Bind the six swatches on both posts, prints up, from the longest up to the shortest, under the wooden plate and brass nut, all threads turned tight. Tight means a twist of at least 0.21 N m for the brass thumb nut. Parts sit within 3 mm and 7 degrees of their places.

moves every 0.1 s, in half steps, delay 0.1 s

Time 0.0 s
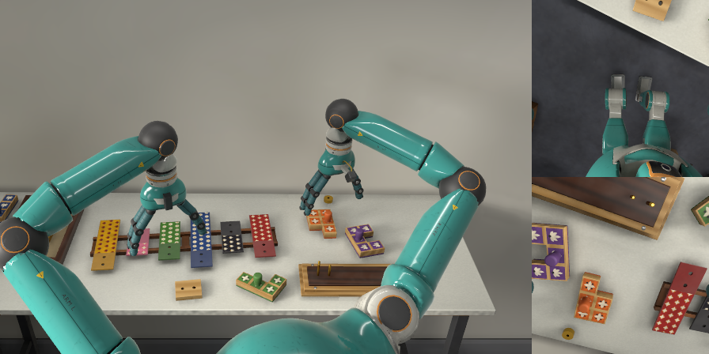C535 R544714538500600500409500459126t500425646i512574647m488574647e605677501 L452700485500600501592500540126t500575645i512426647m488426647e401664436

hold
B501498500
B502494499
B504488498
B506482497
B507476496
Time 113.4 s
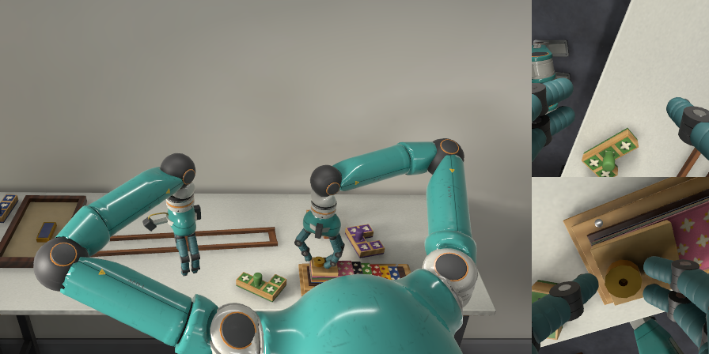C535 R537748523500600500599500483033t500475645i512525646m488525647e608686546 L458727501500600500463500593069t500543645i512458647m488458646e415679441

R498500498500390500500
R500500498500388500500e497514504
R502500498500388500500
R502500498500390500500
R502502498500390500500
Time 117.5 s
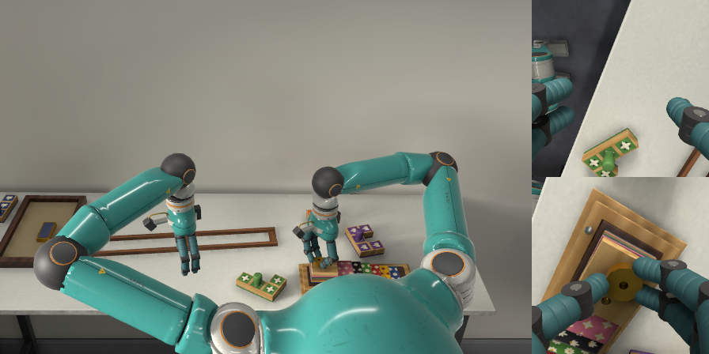C535 R538749522500600500452500588017t500483645i512517646m488517646e607697549 L458728501500600500463500593069t500543645i512458647m488458646e415679441

R498498500500604502500e503478494
R498500500500604502500
R498498500500606500500
R500498502500606500500
R500498502500604502500e503482494
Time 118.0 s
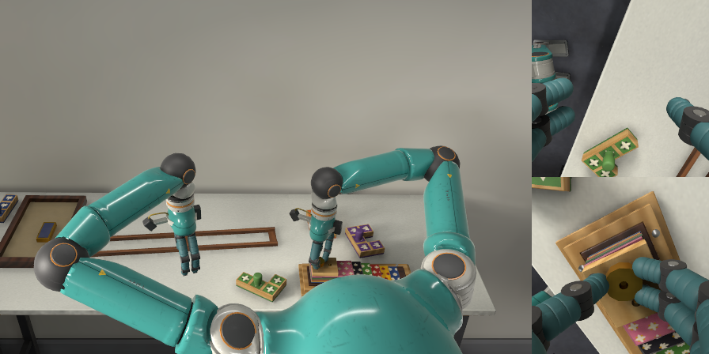C535 R537749522500600501546499589017t500483645i512517646m488517646e607693548 L458727501500600500463500593069t500543645i512458647m488458646e415680441

R500500502500604502500
R500498502500606500500
R500498502498606500500e501482494
R500498502500604502500
R500498500500604502500
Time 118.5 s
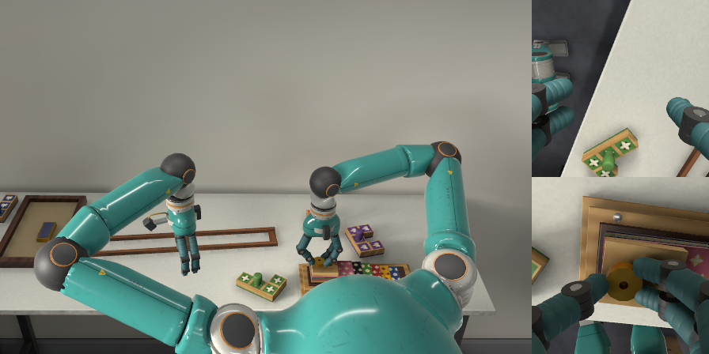C535 R537749523501600500599499512017t500483645i512517646m488517646e607688547 L458727501500600500463500593069t500543645i512458647m488458646e415680441

R500498500500582500500
R500498502500542500500
hold
hold
hold
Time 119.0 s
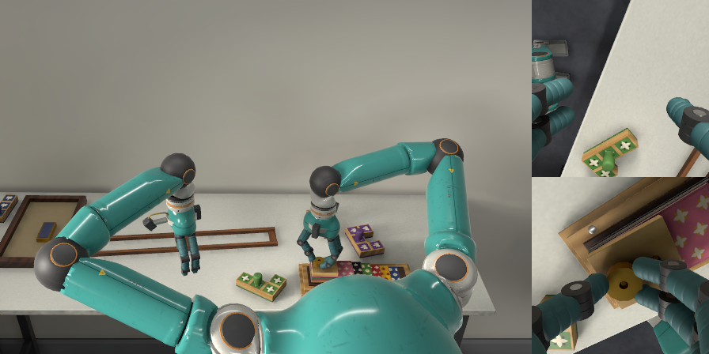C535 R537749523501600500590499456017t500483645i512517646m488517646e608686546 L458727501500600500463500593069t500543645i512458647m488458646e415680441

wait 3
R498498500
hold
hold
R500498500500548502500e503486494
R500498500500586502500
R500498500500566500500
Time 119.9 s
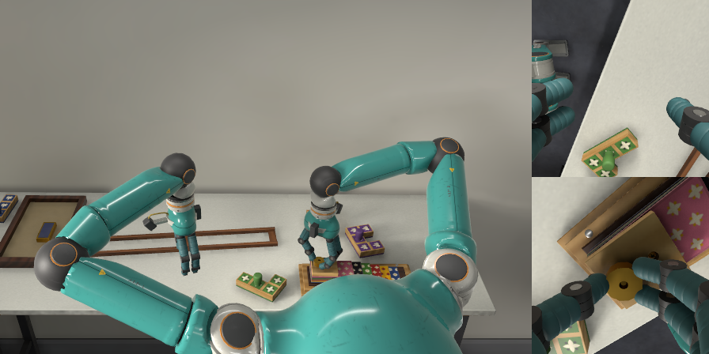C535 R537749523500600500578500437017t500483645i512517646m488517646e608686546 L458727501500600500463500593069t500543645i512458647m488458646e415679441

hold
hold
hold
R500498500500524502500
R500498500500544502500 L500500500
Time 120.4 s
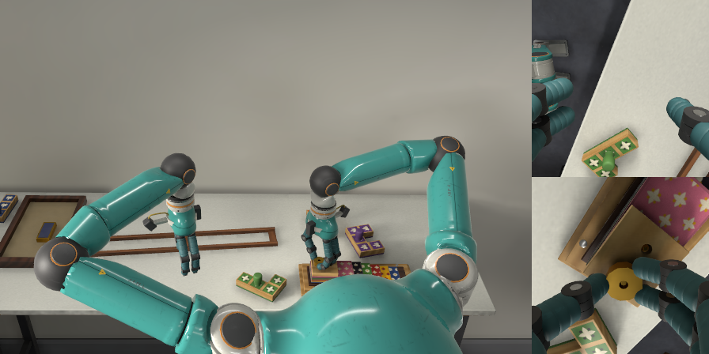C535 R537749523501600500564499423017t500483645i512517646m488517646e608684545 L458727501500600500463500593069t500543645i512458647m488458646e415679441

R500498500500534500500
hold
hold
R500498500500524500500e503490496
R500498500500544500500
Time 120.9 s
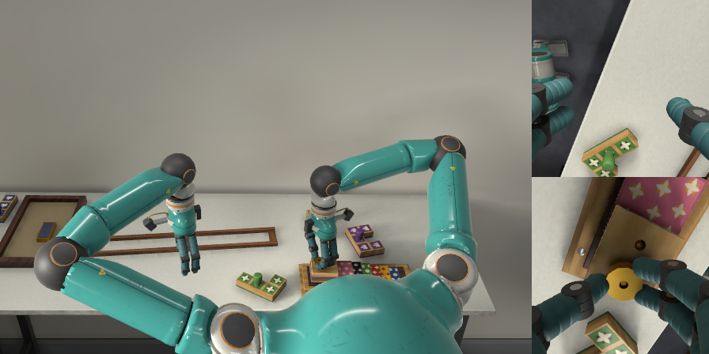C535 R537749523501600499546499411017t500483645i512517646m488517646e608684545 L458727501500600500463500593069t500543645i512458647m488458646e415679441

R500498500502534500500
hold
R498498500500504500500
hold
R498498502500506502500
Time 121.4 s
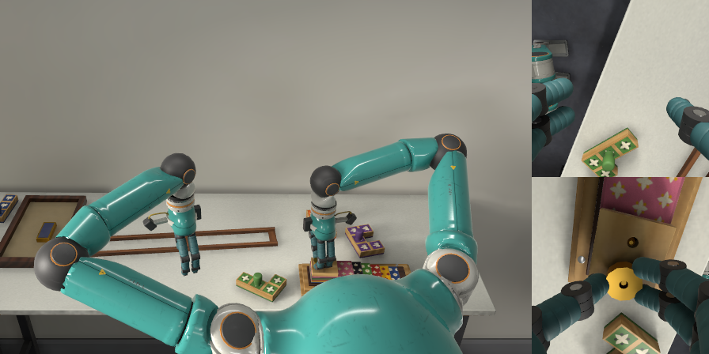C535 R537749523501600500528499404017t500483645i512517646m488517646e608682545 L458727501500600500463500593069t500543645i512458647m488458646e415679441

R500498500500524502500
R500498500500542500500
R498498500500532500500
hold
hold
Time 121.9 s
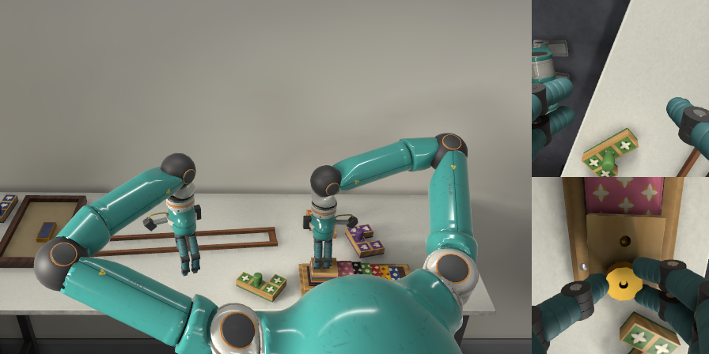C535 R538749523501600499508499400017t500483645i512517646m488517646e609682544 L458727501500600500463500593069t500543645i512458647m488458646e415679441

R498498500502518500500
R500498500502530500500
R498496500500524500500
hold
R498498502
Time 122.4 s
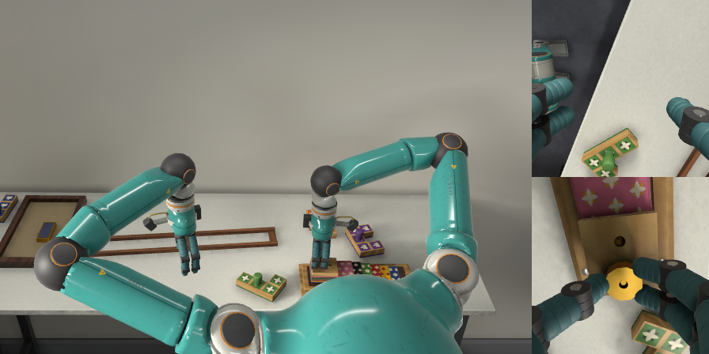C535 R538749523501600499494499400017t500483645i512517646m488517646e609681544 L458727501500600500463500593069t500543645i512458647m488458646e415679441

hold
R498498502500504502500
R498498500500516502500e503488494
R498498500502528500500
R498496500502522500500
R498498502500510500500
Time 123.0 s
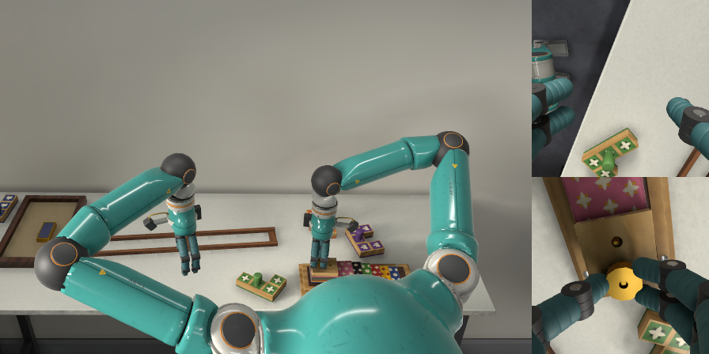C535 R538749523500600500484500401017t500483645i512517646m488517647e609680543 L458727501500600500463500593069t500543645i512458647m488458646e415679441

R498498502
hold
R498496500500504500500
R498498500500518502500
R498498500502530502500
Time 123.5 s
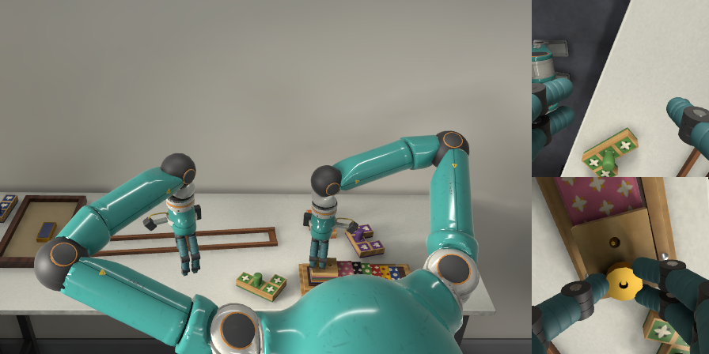C535 R538749523501600499480499402017t500483645i512516646m488518647e609680543 L458727501500600500463500593069t500543645i512458647m488458646e415679441

R498496500502522500500
R498496500500510500500
hold
hold
Rt500515494i500488496m500486495
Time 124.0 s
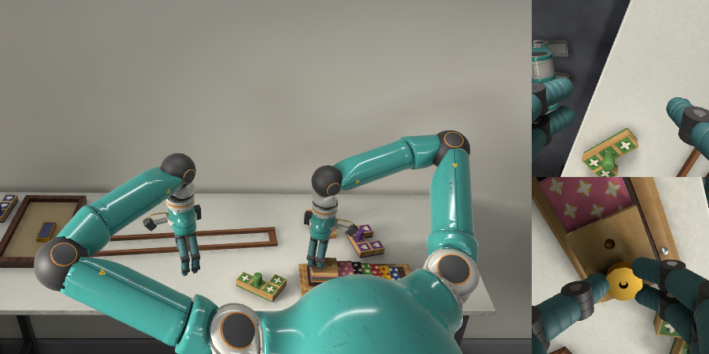C535 R538749523500600499467499406017t500483645i512516646m488518647e609679543 L458727501500600500463500593069t500543645i512458647m488458646e415679441

Rt500499500i500499500m500499500
Rt500499500i500501500m500501500
Rt500498500i500503500m500502500
Rt500498499i500504499m500503499
Rt500493500i500508500m500508500
Rt500488500i500514500m500511500
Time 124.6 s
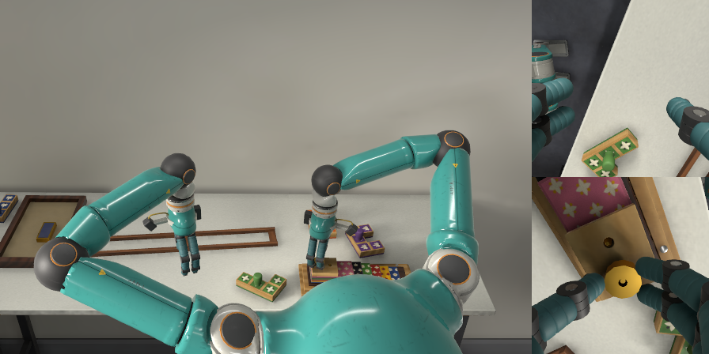C535 R538748523500600499466499406024t500479645i512520647m488520647e609679543 L458727501500600500463500593069t500543645i512458647m488458646e415679441

Rt500490501i500511500m500509500
Ri500506500
Ri500501500
R500492500
R500474500
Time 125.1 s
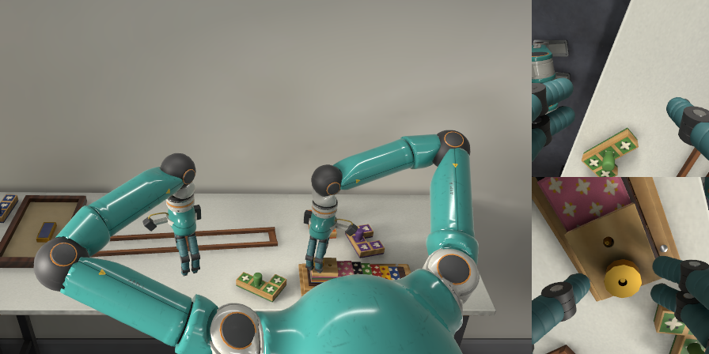C535 R538748523500600499466499406046t500468646i512531647m488531647e609679543 L458727501500600500463500593069t500543645i512458647m488458646e415679441

R500454500
R500440500
R500434500
R500438500
R500454500
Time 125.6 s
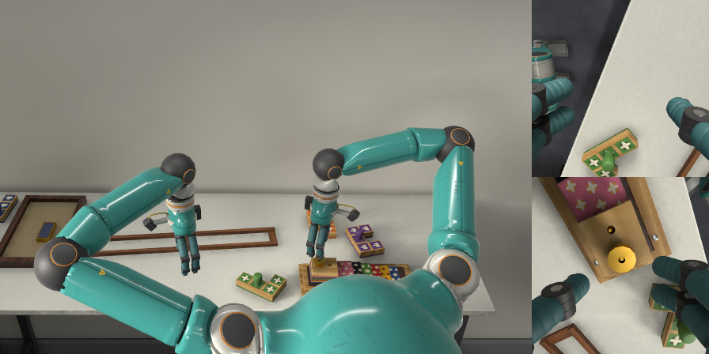C535 R538736523500600500466500406046t500468646i512531647m488531647e610674541 L458727501500600500463500593069t500543645i512458647m488458646e415679441

R500478500
hold
hold
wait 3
R502502500
hold
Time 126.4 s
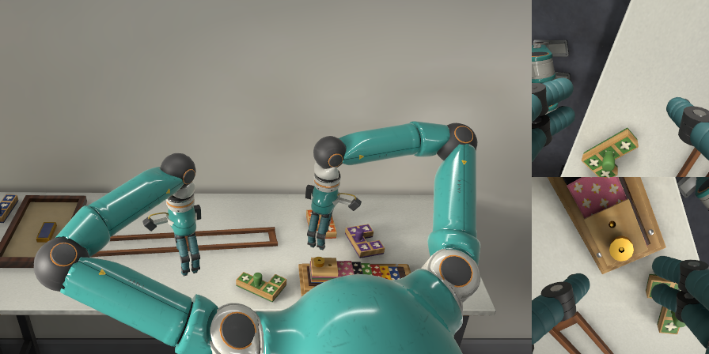C535 R537730523500600500466500406046t500468646i512531647m488531647e611672539 L458727501500600500463500593069t500543645i512458647m488458646e415679441

R500502500
hold
hold
hold
hold
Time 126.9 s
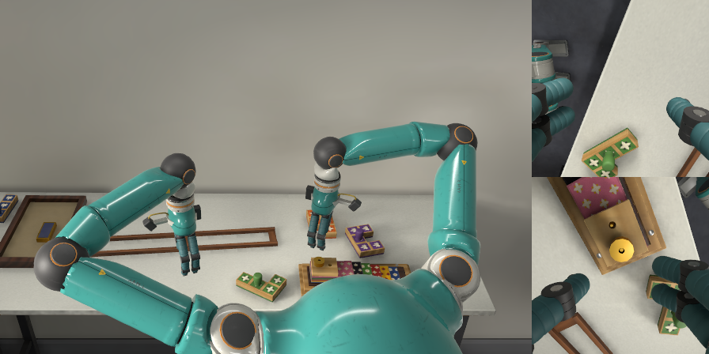C535 R538730523500600500466500406046t500468646i512531647m488531647e611672539 L458727501500600500463500593069t500543645i512458647m488458646e415679441

hold
hold
hold
hold
hold
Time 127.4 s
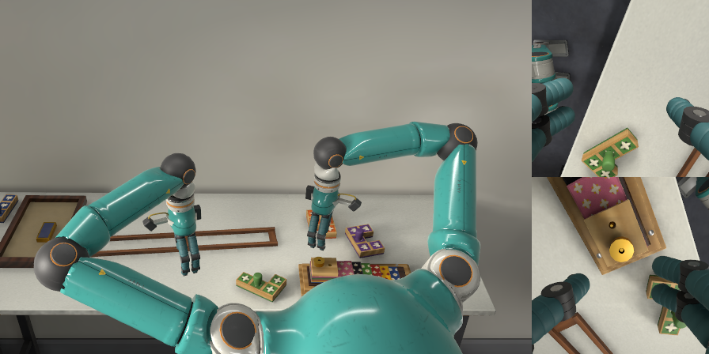C535 R538730523500600500466500406046t500468646i512531647m488531647e611672539 L458727501500600500463500593069t500543645i512458647m488458646e415679441

done
